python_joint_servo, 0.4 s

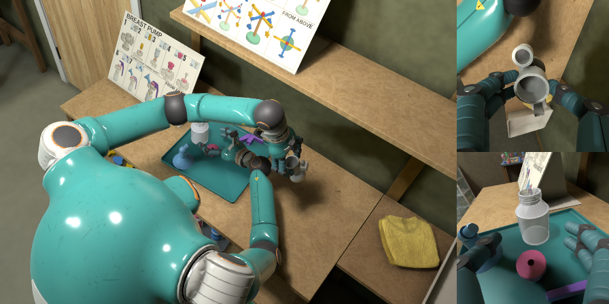R joints 46 7 -32 70 -95 46 -150, 503 170 71, 15 94 -30, 98 -18 -7, 84, tips 0 -51 145, 12 50 147, -12 50 147. L joints 87 11 -45 89 -125 100 83, 464 -147 256, 32 -26 -91, 95 7 31, 35, tips 0 26 145, 12 -26 146, -12 -26 146. Torso joints 475. Base. Camera -212 -392 1176, 51 35 -79, 62 -78 6
right.servo_j([0.803, 0.127, -0.552, 1.224, -1.660, 0.809, -2.624])
right.gripper.move(0.084)
right.move_thumb(0.000, -0.051, 0.145)
right.move_index(0.012, 0.050, 0.147)
right.move_middle(-0.012, 0.050, 0.147)
left.servo_j([1.526, 0.186, -0.791, 1.560, -2.181, 1.749, 1.441])
left.gripper.move(0.035)
left.move_thumb(0.000, 0.026, 0.145)
left.move_index(0.012, -0.026, 0.146)
left.move_middle(-0.012, -0.026, 0.146)
torso.move(0.475)
base.move(0.000, 0.000, 0.000)

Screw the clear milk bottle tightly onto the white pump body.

right.servo_j([0.815, 0.119, -0.562, 1.205, -1.667, 0.796, -2.690])
right.move_middle(-0.012, 0.050, 0.146)
left.servo_j([1.524, 0.170, -0.774, 1.539, -2.168, 1.759, 1.484])
left.gripper.move(0.020)
left.move_thumb(0.000, 0.004, 0.136)
left.move_index(0.012, -0.007, 0.140)
left.move_middle(-0.012, -0.007, 0.140)
